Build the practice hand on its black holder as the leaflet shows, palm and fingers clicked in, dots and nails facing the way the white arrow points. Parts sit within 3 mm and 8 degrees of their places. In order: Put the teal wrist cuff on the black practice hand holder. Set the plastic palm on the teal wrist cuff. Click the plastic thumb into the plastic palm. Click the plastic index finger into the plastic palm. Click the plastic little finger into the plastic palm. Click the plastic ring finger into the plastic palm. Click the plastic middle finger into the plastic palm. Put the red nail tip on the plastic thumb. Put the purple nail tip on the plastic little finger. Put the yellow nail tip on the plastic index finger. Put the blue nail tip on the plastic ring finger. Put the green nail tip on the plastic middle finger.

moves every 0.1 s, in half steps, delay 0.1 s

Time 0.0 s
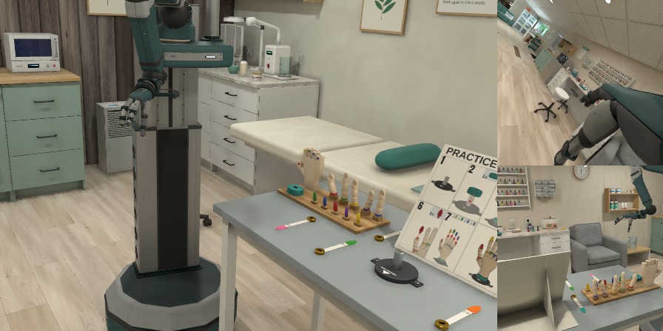C518 R422594608493588453479452415096t515488623i521606624m504606625e422478628

hold
B501500497
B504500491
B508500481
B512500471
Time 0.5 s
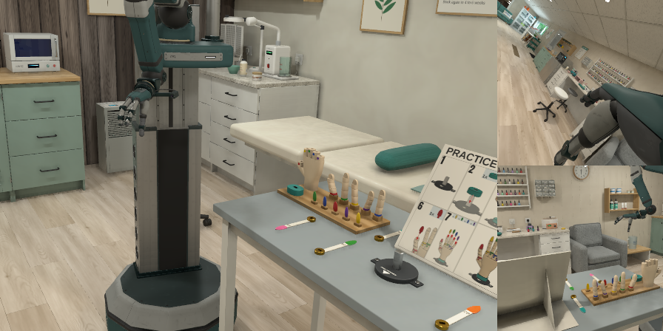C518 R420594607492588453477452415096t515488623i521606624m504606625e421478627

B516499462
R498500500 B519499454
B522499448
B526499441
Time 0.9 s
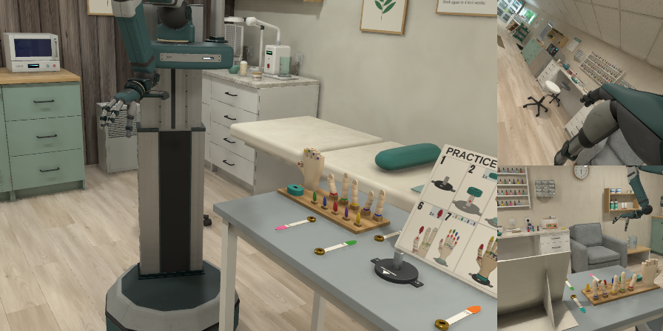C518 R409594602486588454467452419096t515488623i521606624m504606625e413478623

B529498434
B530498428
B532498425
R498500502 B533498423
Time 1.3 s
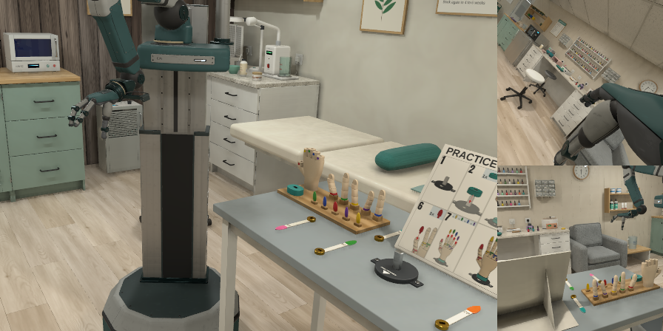C518 R389594597477588458451452427096t515488623i521606624m504606625e397478617

R498500500 B534497420
B535497418
B535497420
B534497422
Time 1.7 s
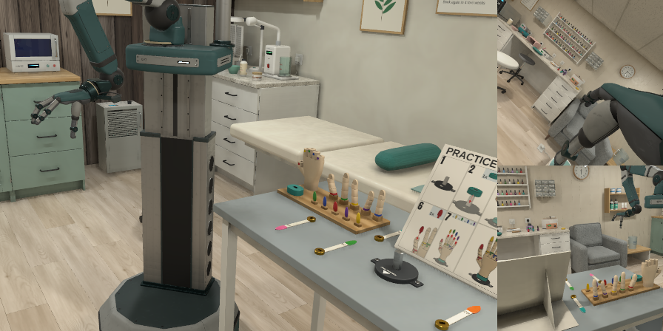C518 R364594597468588465435452441096t515488623i521606624m504606625e377478614

B533497424
B531498428
B529498433
B527498437
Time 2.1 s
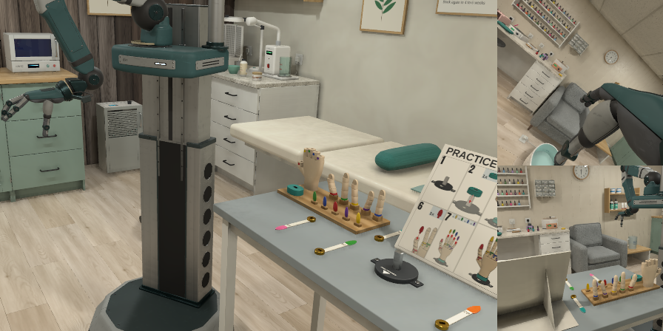C518 R341594602461588473423452457096t515488623i521606624m504606625e358478615

B525498443
B521499451
B518499459
B514499466
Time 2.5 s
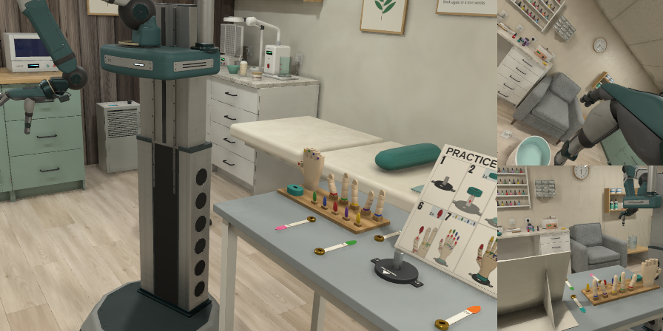C518 R326594609457588480417452471096t515488623i521606624m504606625e344478619

R502500500 B510499475
B506499484
hold
B503499502
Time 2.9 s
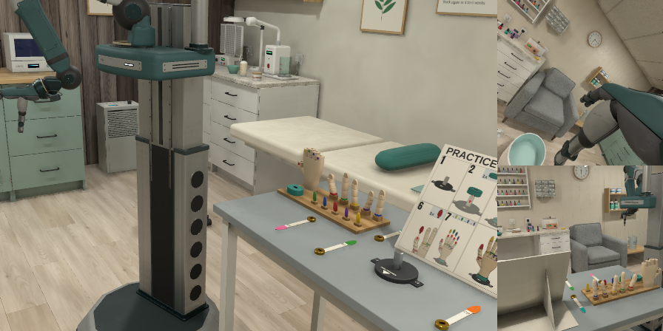C518 R320594612455588483415452476096t515488623i521606624m504606625e338478622

B507499511
R498500498 B512500520
B517500529
R500500498 B522500537
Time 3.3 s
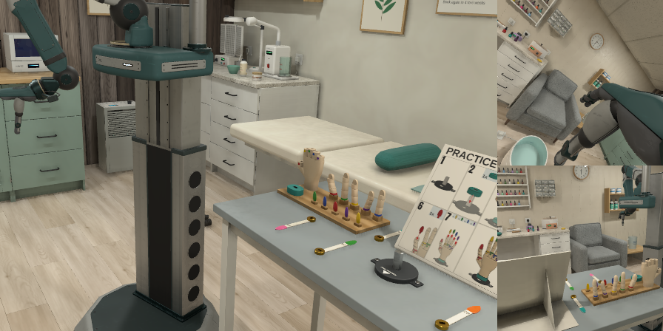C518 R320594605456588481416452473096t515488623i521606624m504606625e337478618

B526501546
R500500498 B531501554
B535502560
B539502566
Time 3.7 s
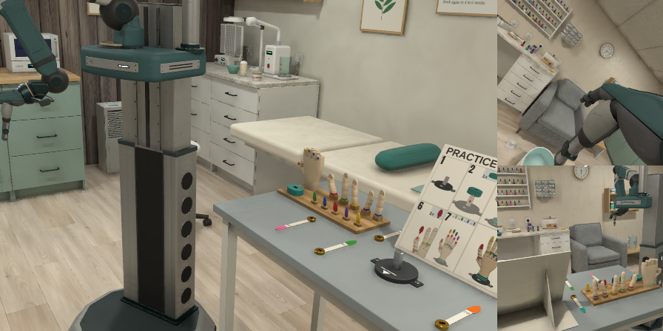C518 R321594583459588475421452462096t515488623i521606624m504606625e336478599

R500500498 B542503571
B544503576
R502500498 B547504579
B550504582
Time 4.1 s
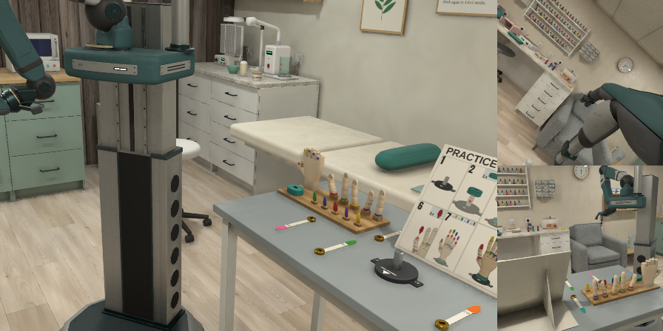C518 R328594548465588467430452447096t515488623i521606624m504606625e340478568

B551505584
B551505585
B552505583
B552505582
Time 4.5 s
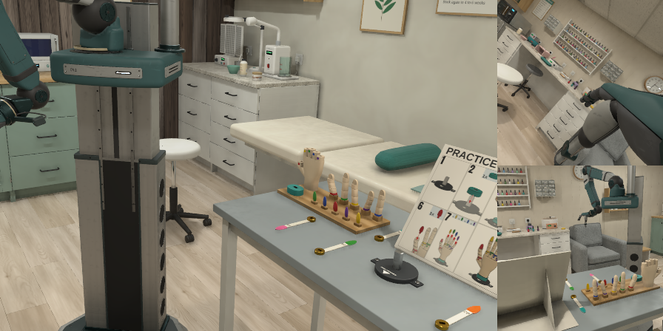C518 R347594509475588459446452431096t515488623i521606624m504606625e353478532

B552505582
B551505580
B549504576
B546504572
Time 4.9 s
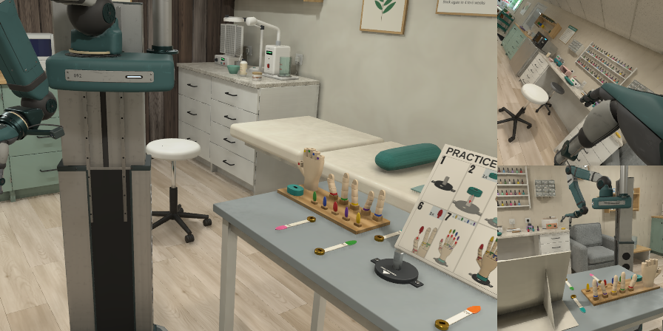C518 R375594476486588454465452419096t515488623i521606624m504606625e375478500

B544504568
B541503564
B538503558
B534503553
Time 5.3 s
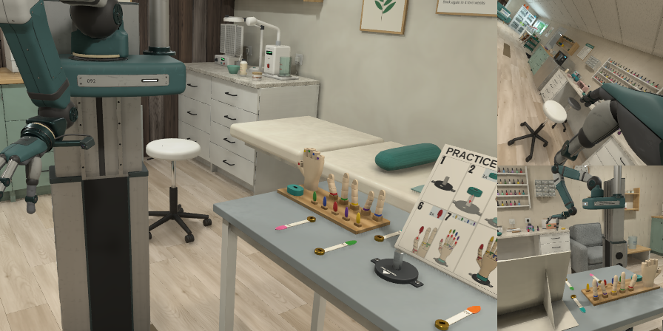C518 R403594455495588452483452414096t515488623i521606624m504606625e399478477

B530502547
R498500502 B526502539
B522502533
B517502525
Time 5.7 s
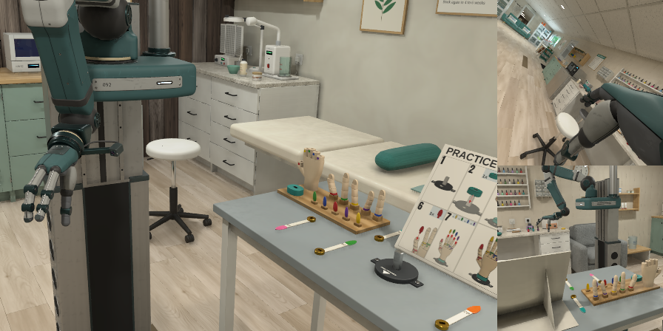C518 R424594444502588452495452412096t515488623i521606624m504606625e419478464

B511501517
B506501510
hold
hold
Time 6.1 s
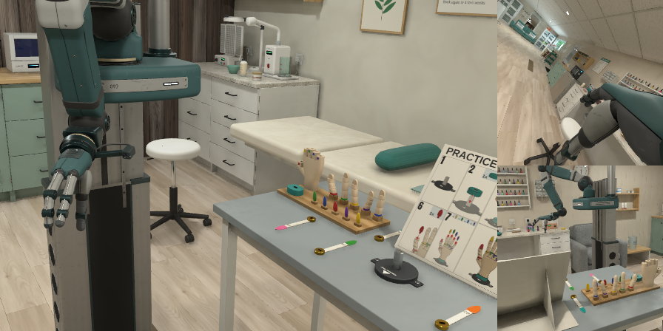C518 R431594441504588452498452412096t515488623i521606624m504606625e427478460

R530500499500490500500t500503501i500497501m500496500 B500500500
R563500496500482500500t500512501i500488501m500488500
R587500492500476500500m500488500
R601500494500472500500t500511500i500490500m500489500
